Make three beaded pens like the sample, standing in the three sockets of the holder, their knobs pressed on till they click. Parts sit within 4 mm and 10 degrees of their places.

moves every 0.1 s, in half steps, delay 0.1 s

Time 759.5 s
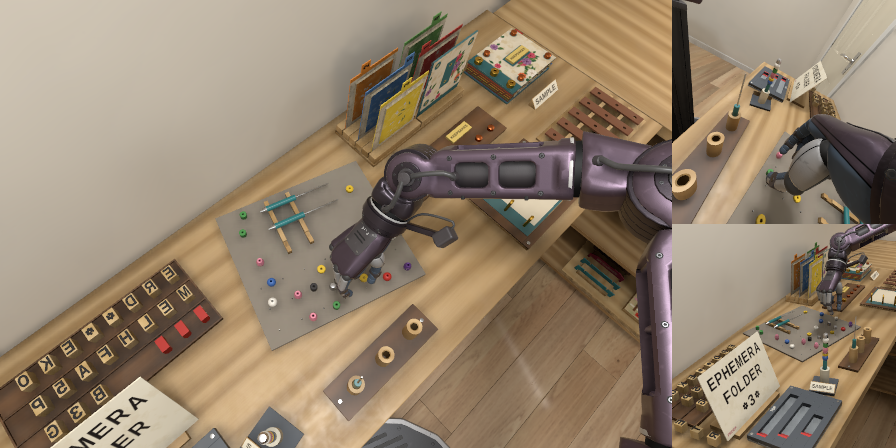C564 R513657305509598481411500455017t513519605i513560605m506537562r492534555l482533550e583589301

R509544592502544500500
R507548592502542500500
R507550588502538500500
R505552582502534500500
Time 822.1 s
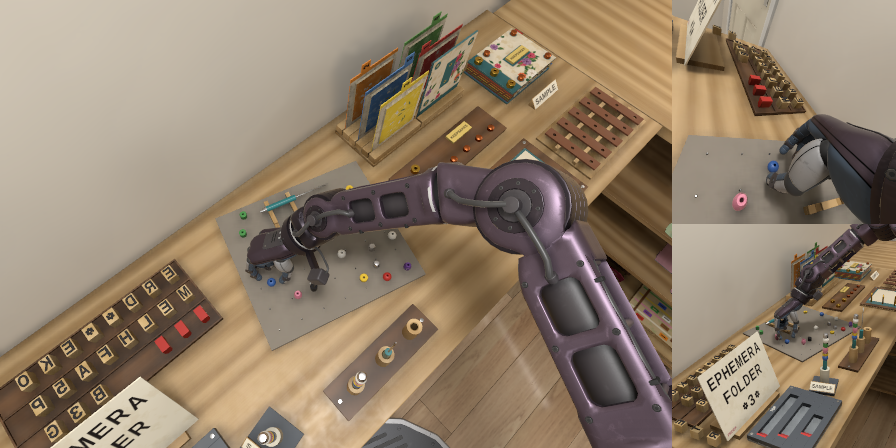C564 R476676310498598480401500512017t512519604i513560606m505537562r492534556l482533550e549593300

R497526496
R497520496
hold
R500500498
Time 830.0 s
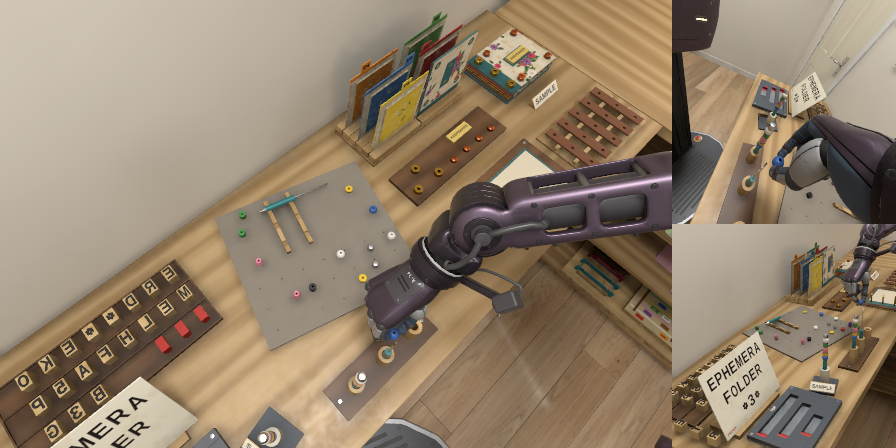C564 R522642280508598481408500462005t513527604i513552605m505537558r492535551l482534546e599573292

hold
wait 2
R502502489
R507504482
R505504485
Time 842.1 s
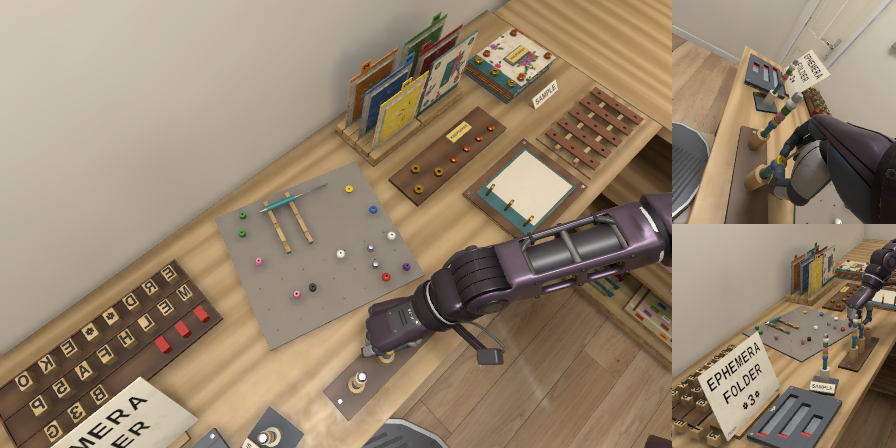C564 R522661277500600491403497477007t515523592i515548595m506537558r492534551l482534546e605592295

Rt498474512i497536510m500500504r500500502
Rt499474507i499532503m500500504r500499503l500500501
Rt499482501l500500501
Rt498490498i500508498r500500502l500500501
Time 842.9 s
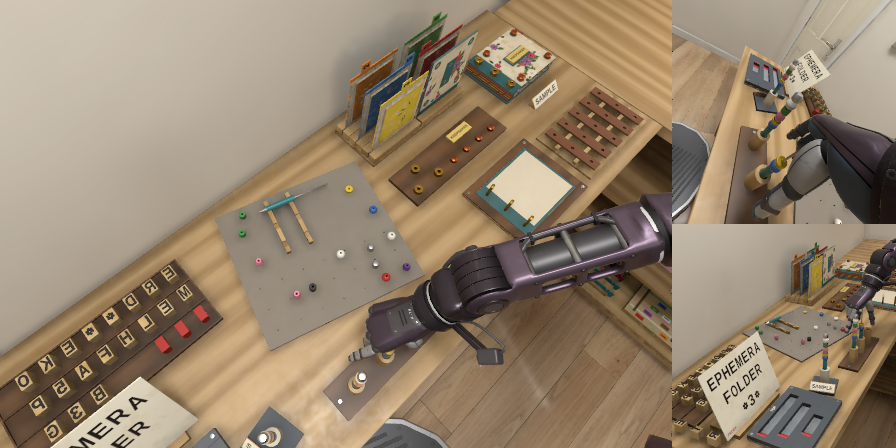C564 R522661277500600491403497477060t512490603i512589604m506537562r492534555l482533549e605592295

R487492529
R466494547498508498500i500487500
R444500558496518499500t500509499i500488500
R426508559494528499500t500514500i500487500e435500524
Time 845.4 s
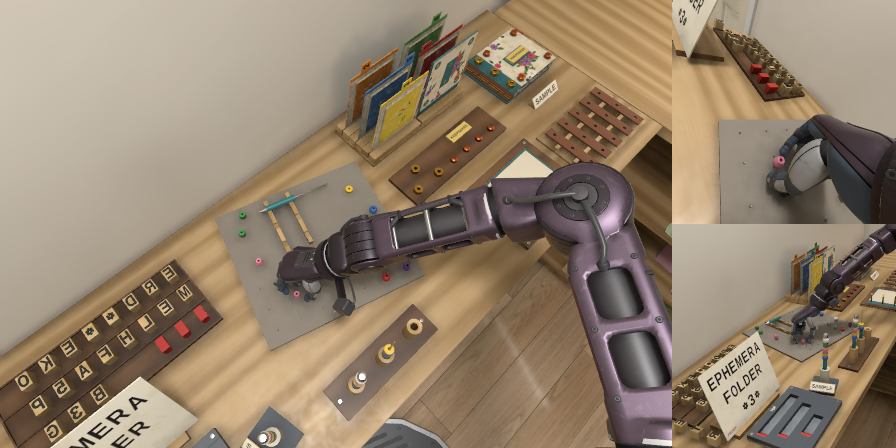C564 R487679304494598480405500530016t513520604i513559605m506537563r492534556l482533550e568601303

hold
Rt500508500i500493500
Rt500503500i500498500m500500499
Rt500501500
Rt500504500i500495500
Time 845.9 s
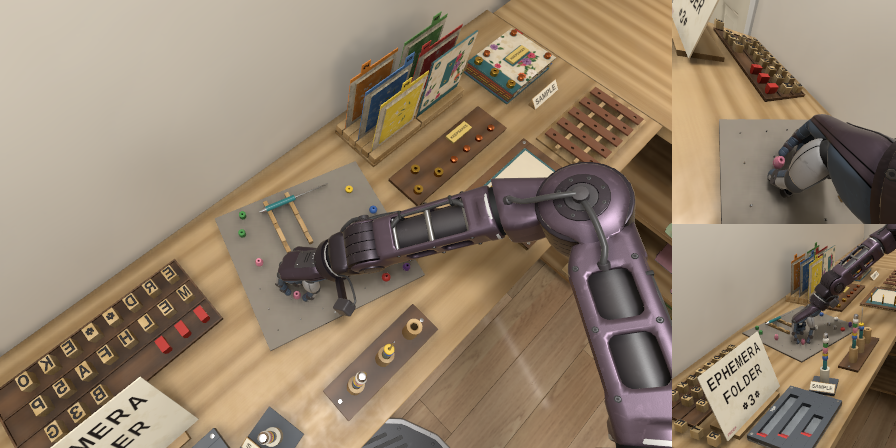C564 R487679304494598480405500530010t513524604i513555605m506537562r492534556l482533550e569601303

Rt500504500i500496500m499500500
Ri500495500
Rt500504500i501495500
Rt500501500i500498500
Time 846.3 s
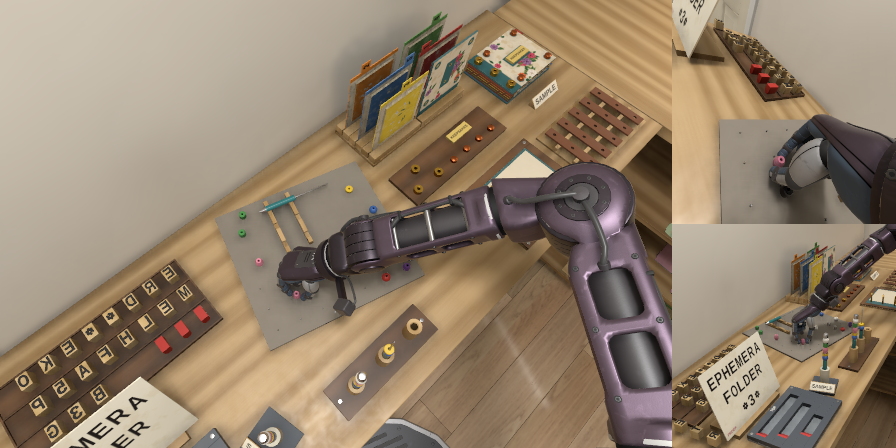C564 R487679304494598480405500530005t513527604i513552605m505537562r492534556l482533550e569601303

Rt500504499i500496499m500500499r500500498l500500499
Rm500500497l500500498
R500494498t501506499i501495499r500500497
R501474496m500500497l500500498
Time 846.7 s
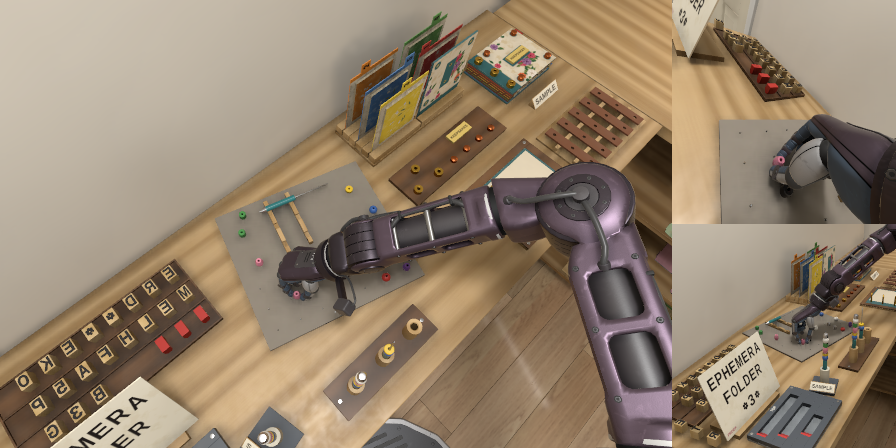C564 R487679304494598480405500530004t513528604i513550606m505537560r492534554l482533549e569601303

R513448491500498500500t500505499r500500498l500500498
R535426479500492500500r500501498
R557414469500484500500e571440490
R574412461500478500500
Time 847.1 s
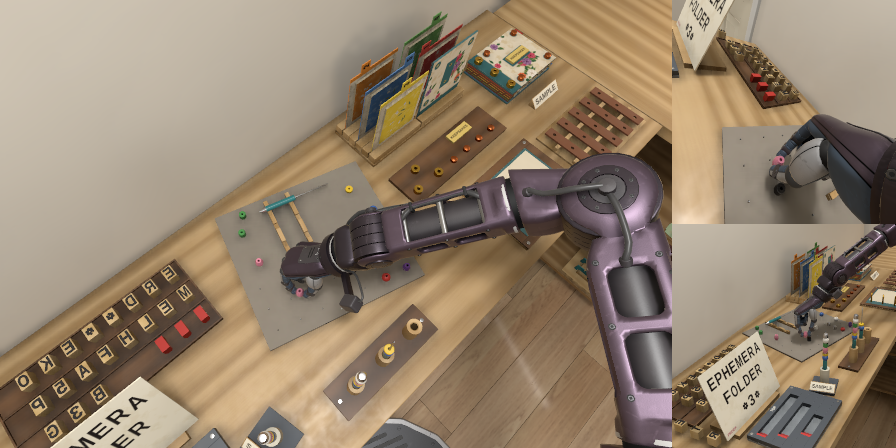C564 R492668301495598480404500527003t513528605i513550606m505537558r492534551l482533547e577592302

R581414456500474500500
R584420451500472500500
R584424447500470500500
R583430444500472498500
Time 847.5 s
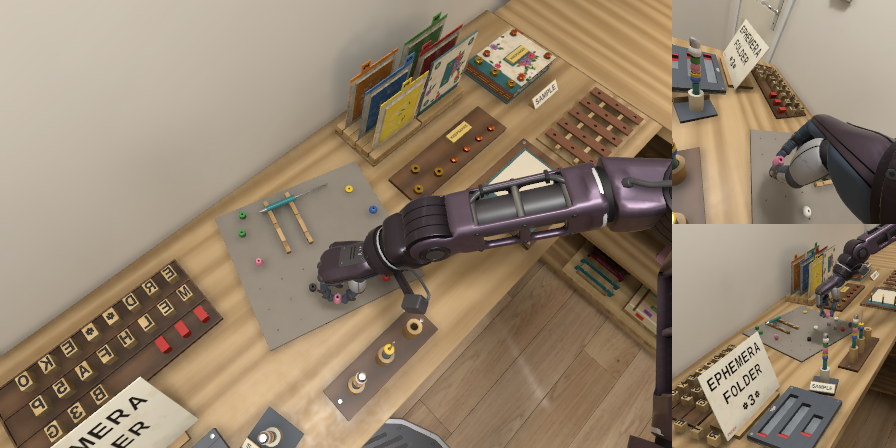C564 R508652293497598480400499510003t513528605i513550606m505537558r492535551l482533547e598586297

R574442441498478498500
R554464443498486498500e557492469
R532484453498492498500e533492480
R513496473
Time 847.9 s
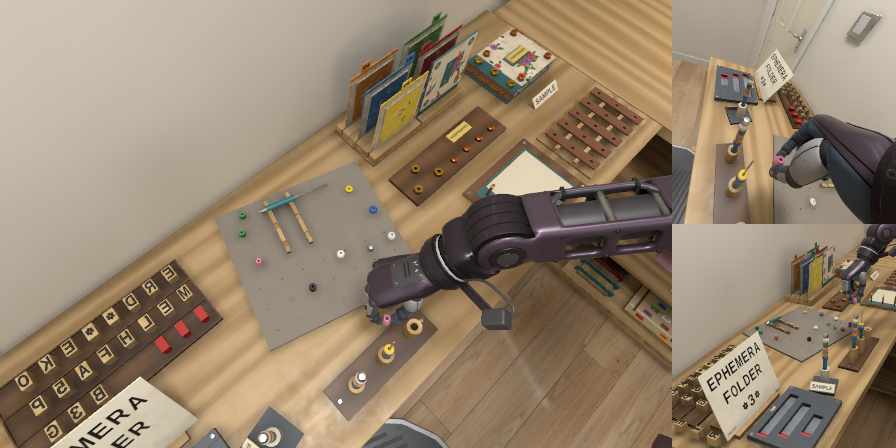C564 R522642282500598480400499497003t513528605i513550606m505537558r492535551l482533547e610585291

R504500489500498500500
R500500498500498500500
hold
R498500498
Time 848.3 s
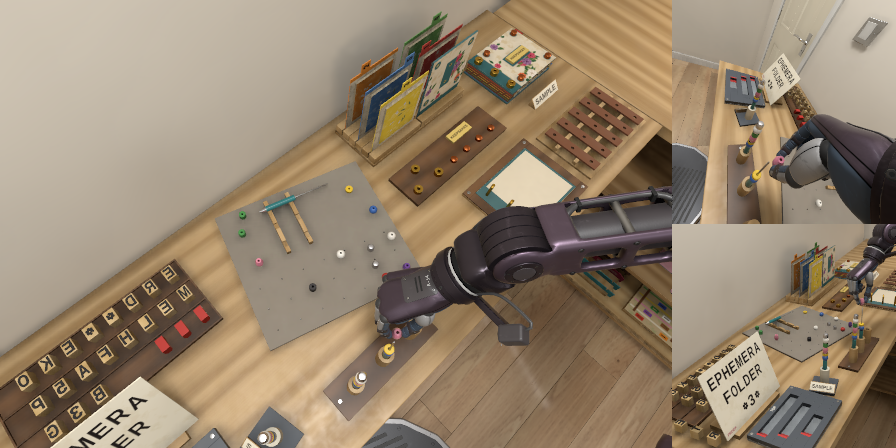C564 R523641280501598479400500495003t513528605i513550606m505537558r492535551l482533547e611585290

hold
R499502492
R497502484
R497504484
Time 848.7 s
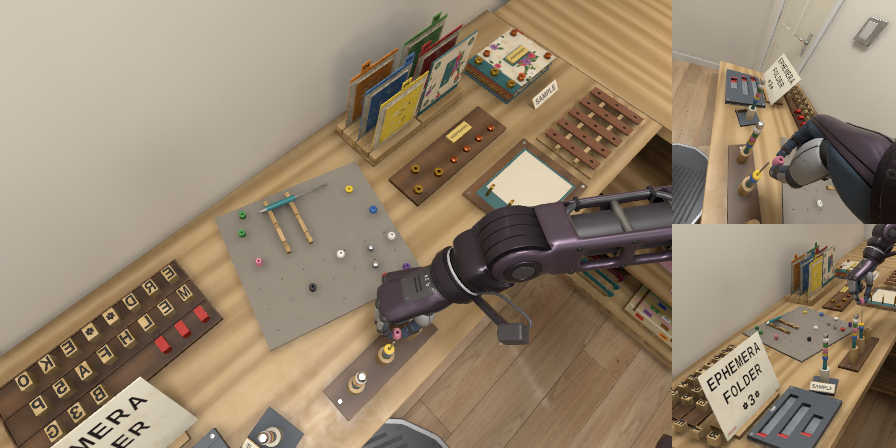C564 R523642279501598479400500495003t513528605i513550606m505537558r492535551l482533547e610585290

R498506490
R499510496t501505498m500500499
R498512498
R498520498
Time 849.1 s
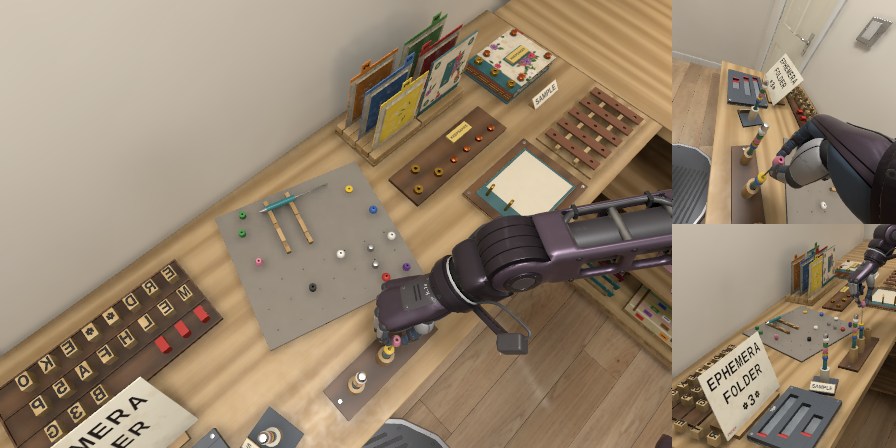C564 R523643278501598479400500495003t513528604i513550606m505537558r492535551l482533547e610585291

R498530498
R500540498
R500544498
R500540498
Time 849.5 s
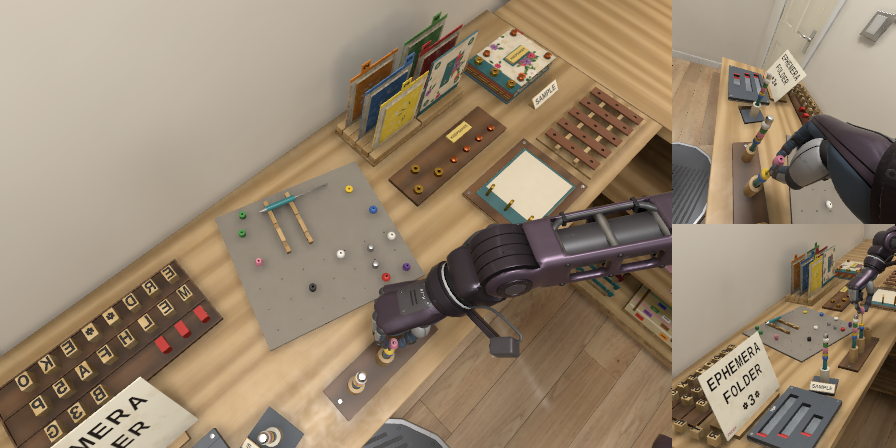C564 R523650278501598479400500495003t513528604i513550606m505537557r492535551l482533547e609589292

R498530498e493508505
R498518498
R498508498
hold
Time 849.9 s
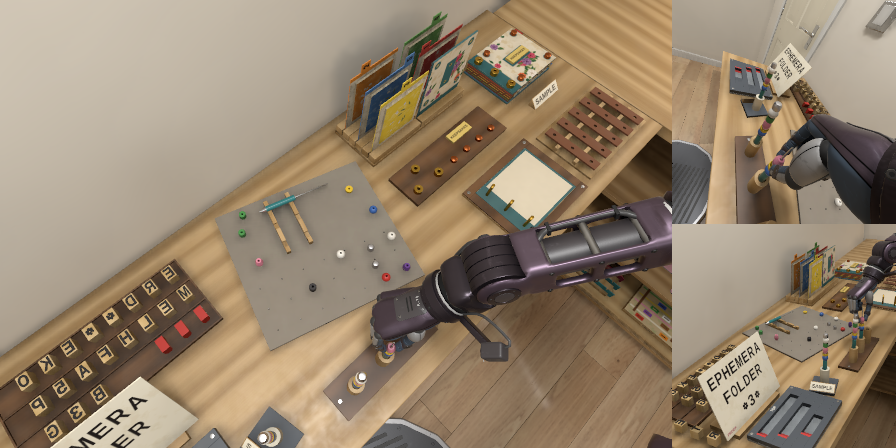C564 R523655278501598479400500495003t513528604i513550606m505537557r492535551l482533547e608590293

hold
Rt501504499
Rt500502500i500498499
Rt500499500i500501500
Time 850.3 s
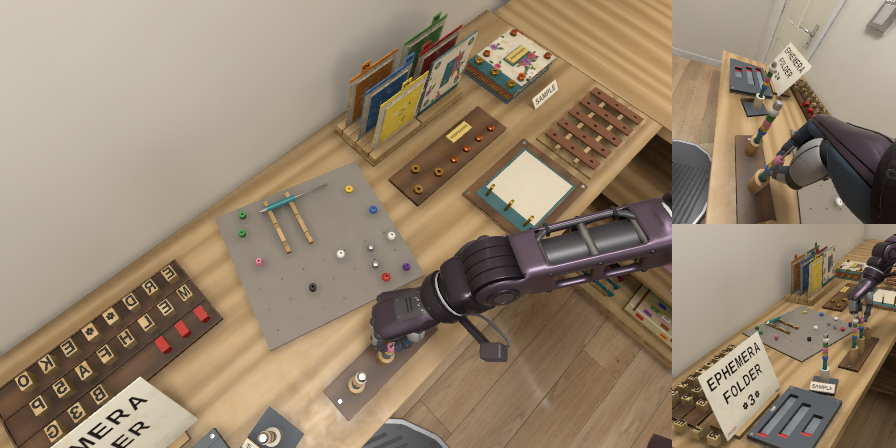C564 R523656278501598479400500495003t513528604i513550606m505537557r492535551l482533547e608590293

Rt500498500i500503500
Rt500496500i500505500
Rt500492500i500508500m500500502r500500502l500500501
Rt499495500i499506500r500499502
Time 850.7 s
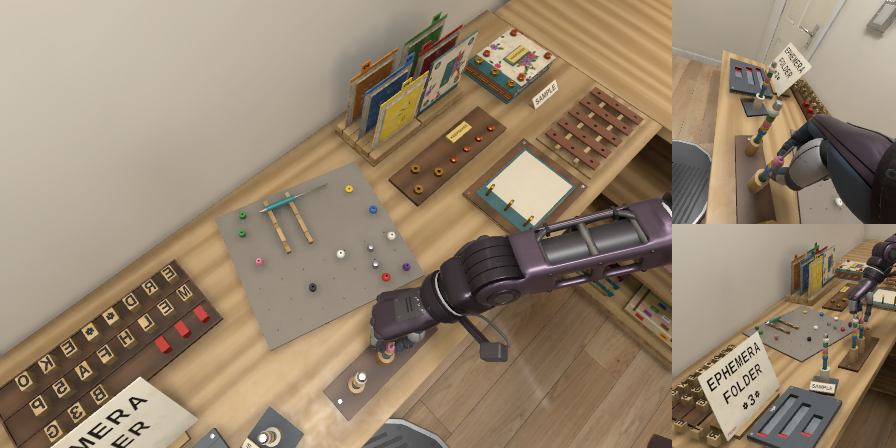C564 R523656278501598479400500495008t513525604i513554606m505537557r492535551l482533547e608590293

Rr500499503l501499502
Rm500500502l501499502
Rr500500502l500500501
Rm500500502l500500501
R498498498
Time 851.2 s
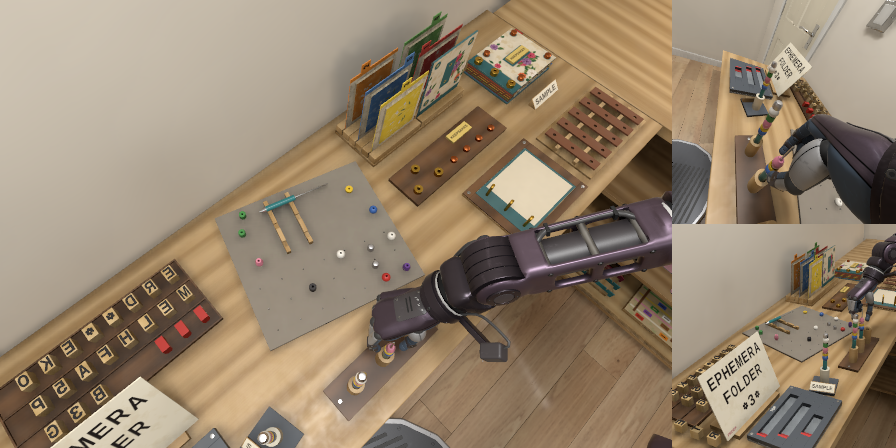C564 R523656278501598479400500495015t512521604i513559606m505537561r492534555l482533549e608590293

R498496498i500499499m500500502r500500501l500500501
R496494511
R490492530
R469496553500506500500
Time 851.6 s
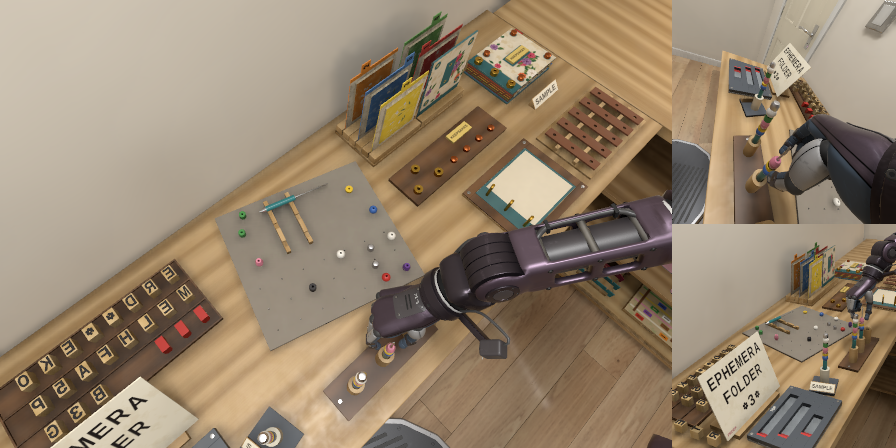C564 R522654280501598479400500495014t512521604i513558605m505537562r492534555l482533550e607590293

R446502567500512500500
R427512575500518500500e432498529
R417516575500524500500
R414520571502528500500
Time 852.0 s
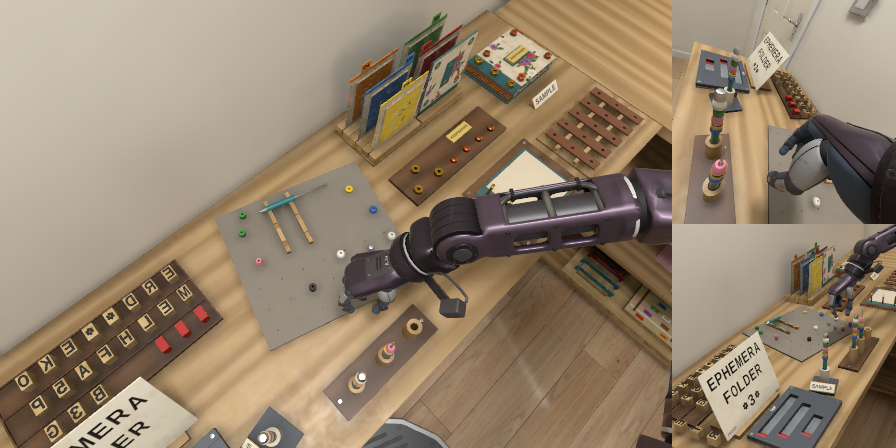C564 R509656295499598478400500506014t512521604i513558605m505537562r492534555l482533550e595590299

R415520567502532500500
R415522565502534500500
R415522565502534502500e408502511
R415524565502534502500e407502505
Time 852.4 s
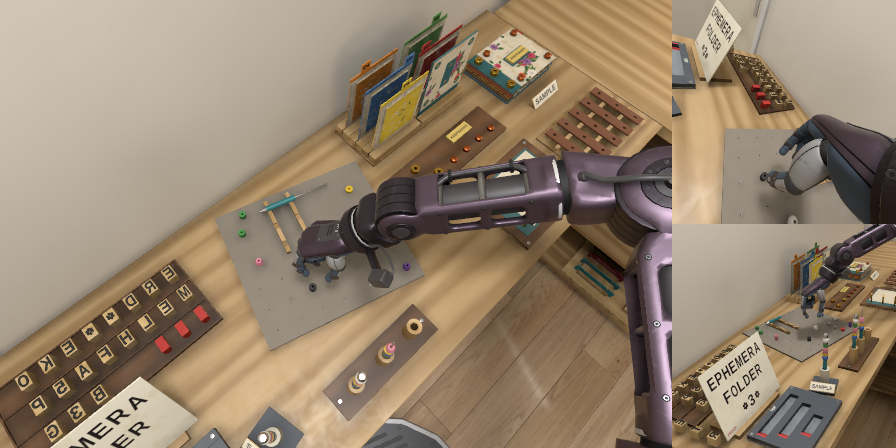C564 R492661309495598479404501528014t512521604i513558605m505537562r492534555l482533550e577592302

R415524565502534502500e405512502
R414528563502534500500e404520496
R414532563502532500500e400532490
R414536563502528500500
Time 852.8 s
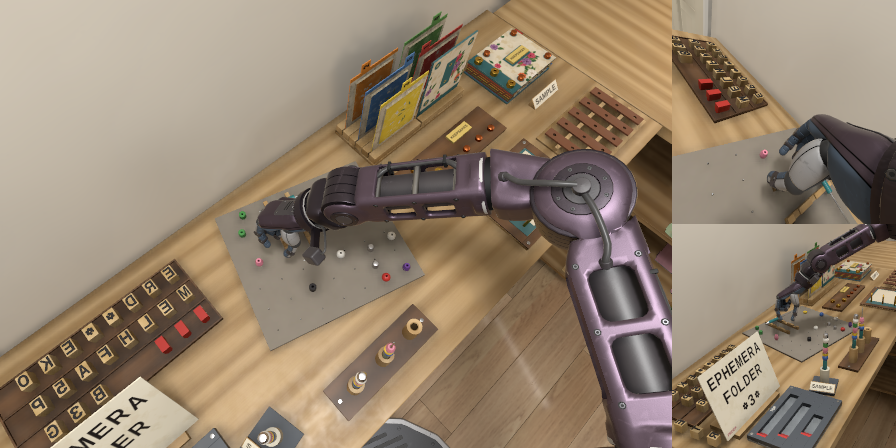C564 R475666322490598481413501549014t512521604i513558605m505537562r492534555l482533550e558596302

R418540560502526502500
R434542547502520502500e424578476
R457540531502512502500e445568478
R481528516502506500500e468540484
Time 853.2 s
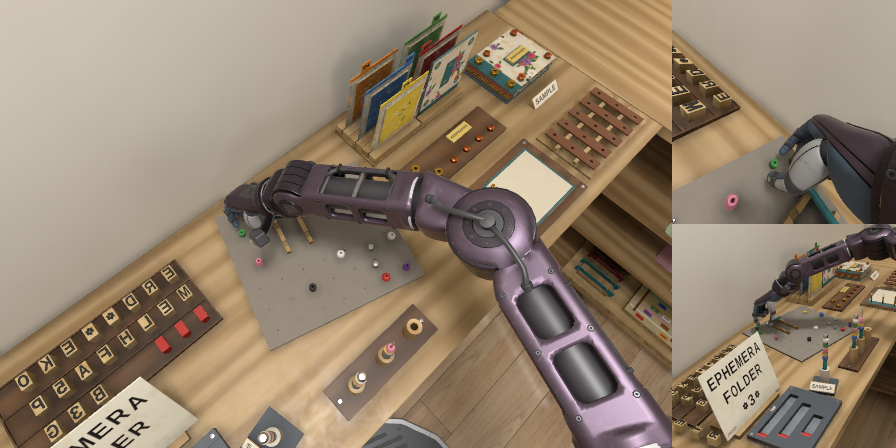C564 R462674332488598482420501560014t512521604i513558605m505537562r492534555l482533550e543610298

R491512506
hold
hold
hold
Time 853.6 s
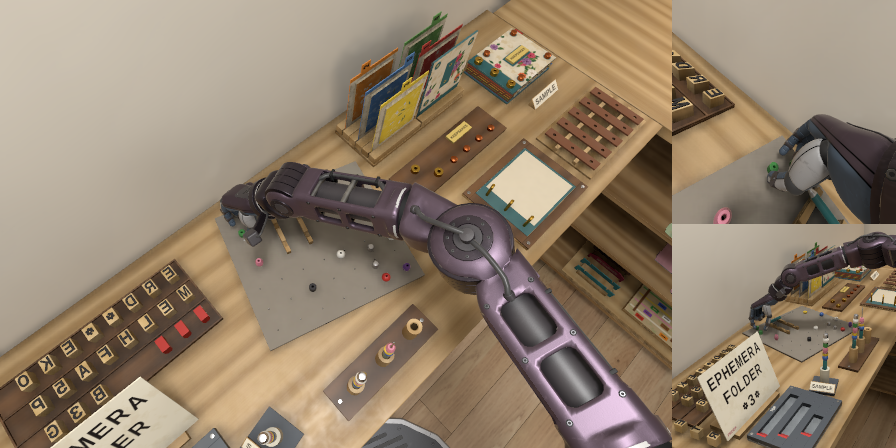C564 R461676333488598483420500560014t512521604i513558605m505537562r492534555l482533550e541612296

hold
hold
R502498498
hold
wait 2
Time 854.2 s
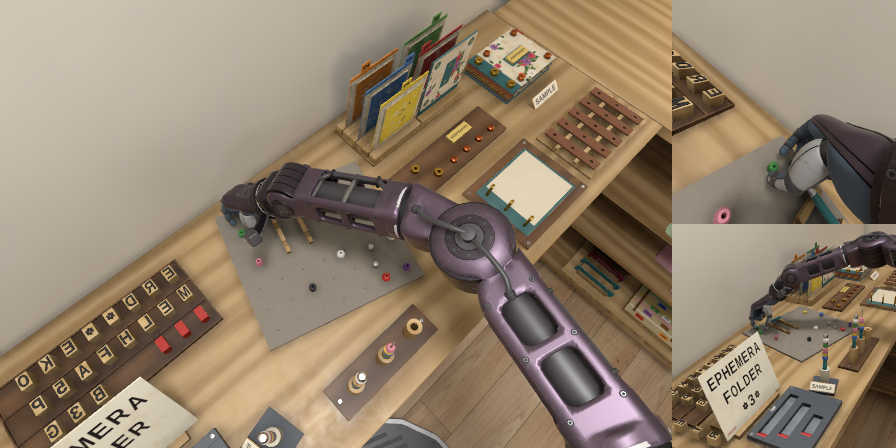C564 R461676333487598483420500561014t512521604i513558605m505537562r492534555l482533550e541612297

R501512496
R501524496
R501522496
R499508496
hold
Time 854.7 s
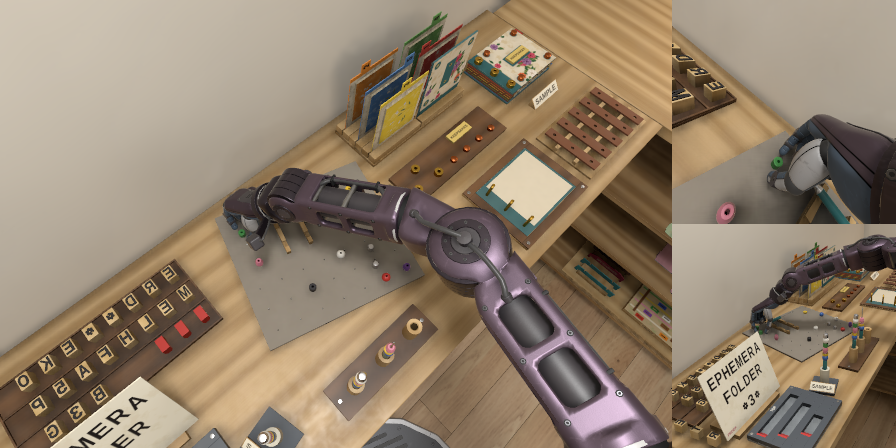C564 R461680333487598483420500560014t512521604i513558605m505537562r492534555l482533550e541614296

hold
hold
Rt501510500i501490500
Rt501504500i500498500m500500499r500500499
Rt500505499i500497499m500500497r500500498l500501498
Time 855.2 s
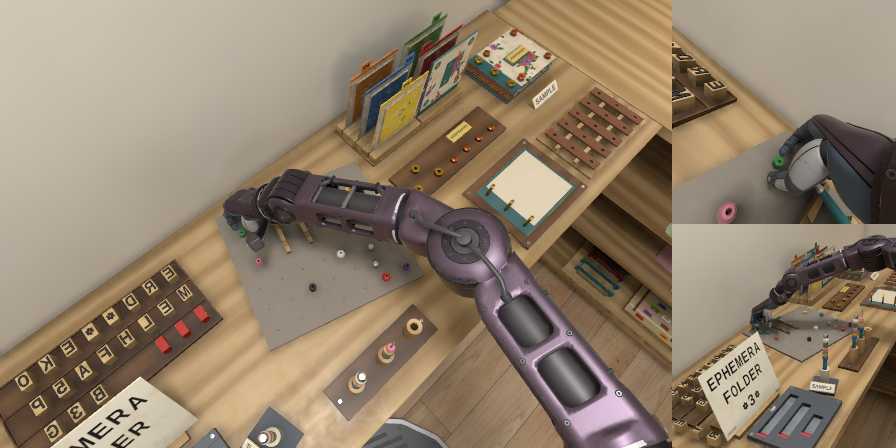C564 R461679332488598483420500561008t513525605i513554605m505537562r492534555l482533550e541614296

Rt500505499i500497499r500500497l501500498
Rm500500497l501500498
Rt500502501i500499501m500500502r500500502l500500502
Rt500499500i500502500l500500502
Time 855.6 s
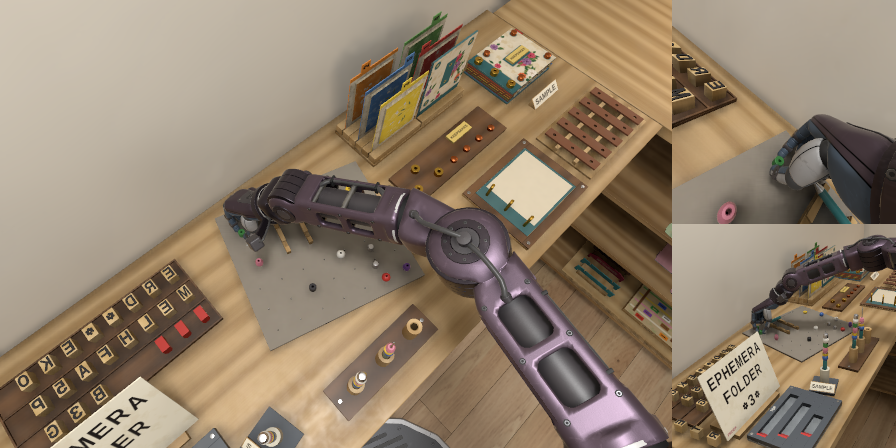C564 R461679332487598483420500561003t513529604i513552605m505537559r492534553l482533548e541614296

Rt500502499i500499499m500500501r500500501l500500501
R501488496t500504499i500496499m500500498r500500498l500500498
R505468493
R521448480500492500500m500500497r500500498l500500498
